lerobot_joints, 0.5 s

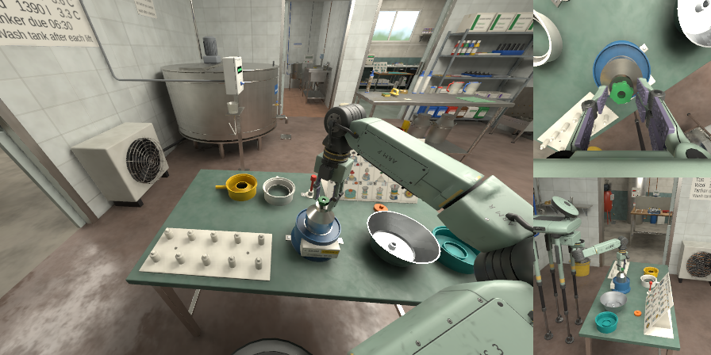R joints 73 106 -74 102 -70 102 76, 668 -150 208, 0 0 -100, -67 -75 0, 46. Torso joints 607. Base. Camera 244 5 587, 81 5 -58, 6 -100 0
{"j1.pos": 72.9, "j2.pos": 106.2, "j3.pos": -73.7, "j4.pos": 102.5, "j5.pos": -70.4, "j6.pos": 101.8, "j7.pos": 75.7, "grip.pos": 38, "t1.pos": 606.9, "forward.pos": 0.0, "left.pos": 0.0, "turn_left.pos": 0.0}

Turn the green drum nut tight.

{"j1.pos": 72.8, "j2.pos": 105.9, "j3.pos": -73.7, "j4.pos": 102.7, "j5.pos": -70.7, "j6.pos": 101.7, "j7.pos": 14.4, "grip.pos": 38, "t1.pos": 608.0, "forward.pos": 0.0, "left.pos": -0.2, "turn_left.pos": 0.0}
